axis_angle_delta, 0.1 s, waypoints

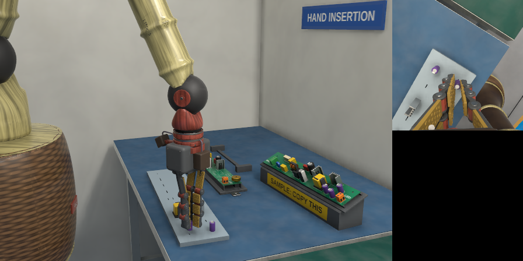R 489 -166 48, -1 0 -100, -70 -72 0, 10. Base. Camera 450 -993 466, 7 97 -25, 100 -7 -2

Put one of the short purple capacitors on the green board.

position: 2.0 5.3 3.8; rotation: -0.15 -0.99 0.05 0.1; gripper: 0.6
base: 0.0 0.0 0.0
